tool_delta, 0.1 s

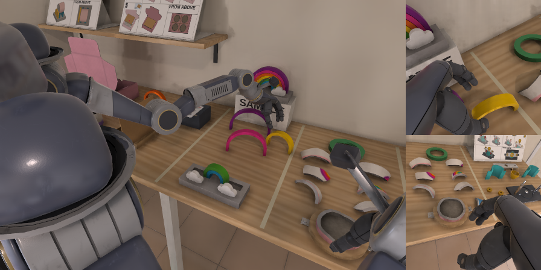R 249 364 243, -16 93 34, 91 0 41, 58, tips 15 10 124, 23 83 125, 6 83 125, -10 40 66, -22 39 59. L 275 465 803, 32 91 -27, -65 0 -76, 57, tips 15 -11 124, 24 -83 126, 7 -83 125, -10 -40 66, -21 -39 59. Base. Camera 576, 0 55 84, 100 1 0

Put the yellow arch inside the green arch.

R500500500500500500499t500500500i500500500r500501499l500500500 L500499518500500500476t500487500i500512500m500512500l500500500 B500500500
